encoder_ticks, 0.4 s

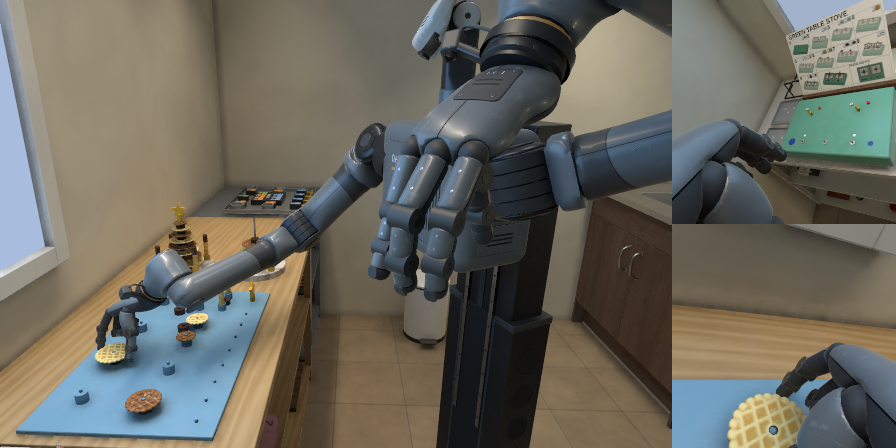R joints 29 29 -35 76 3 -70 102, 692 -264 38, 26 19 -95, 55 -84 -2, 46, tips 16 4 124, 27 88 125, 6 44 66, -13 42 58. L joints 80 139 -62 114 -71 72 -160, 393 441 476, 0 0 -100, -94 -34 0, 96, tips 17 13 122, 29 -106 123, 6 -107 125, -18 -107 121. Torso joints 739. Base. Camera 599 706 596, -38 -87 -30, -92 40 1
2382,2380,1645,2908,2083,1256,3205,46,16,4,124,27,88,125,6,44,66,-13,42,58,2960,3633,1346,3342,1236,2865,227,96,17,13,122,29,-106,123,6,-107,125,-18,-107,121,739,0,0,2048

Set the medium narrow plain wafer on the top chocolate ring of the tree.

2356,2417,1673,2999,2102,1206,3183,31,17,11,124,27,82,125,6,44,66,-13,42,58,2961,3635,1346,3344,1236,2865,228,96,17,13,122,29,-106,123,6,-107,125,-18,-107,121,739,0,0,2048
